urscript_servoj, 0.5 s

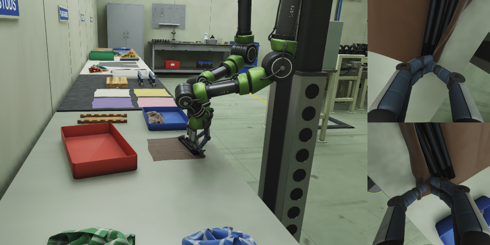R joints -32 -15 90 17 -90 44, 309 -78 843, 31 -5 -95, 92 -25 31, 5, tips 0 -12 145, 12 11 146, -12 10 146. L joints -14 -4 79 24 -112 28, 335 100 856, -3 -10 -99, -97 -25 5, 0, tips 0 3 144, 12 0 146, -12 0 146. Torso joints 830. Base. Camera 668 1257 1316, -22 -93 -29, -98 21 4
servoj([-0.5500, -0.2599, 1.5757, 0.2894, -1.5643, 0.7639]) # right
rq_move(244) # right
set_thumb([0.000, -0.012, 0.145]) # right
set_index([0.012, 0.011, 0.146]) # right
set_middle([-0.012, 0.010, 0.146]) # right
servoj([-0.2421, -0.0611, 1.3857, 0.4251, -1.9491, 0.4974]) # left
rq_move(255) # left
set_thumb([0.000, 0.003, 0.144]) # left
set_index([0.012, 0.000, 0.146]) # left
set_middle([-0.012, 0.000, 0.146]) # left
set_torso([0.830])
set_base([0.000, 0.000, 0.0000])

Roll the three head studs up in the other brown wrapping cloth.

servoj([-0.5501, -0.2565, 1.5590, 0.2896, -1.5515, 0.7598]) # right
rq_move(243) # right
set_middle([-0.012, 0.011, 0.147]) # right
set_thumb([0.000, -0.017, 0.133]) # left
set_index([0.012, 0.017, 0.136]) # left
set_middle([-0.012, 0.017, 0.136]) # left
set_base([0.000, 0.000, 0.0002])
